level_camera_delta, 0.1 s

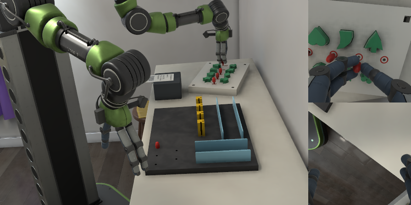R -128 481 757, 0 100 0, 63 0 -78, 126, tips 0 -75 146, 12 74 147, -12 74 147. L 248 577 1613, -1 100 -5, 38 5 92, 1, tips 0 9 145, 12 -9 147, -12 -9 147. Base. Camera 656, -4 42 90, 99 11 0

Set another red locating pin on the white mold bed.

R500500499500500500500 L501515501501500499499t500493497i500506498m500506498 B500500500
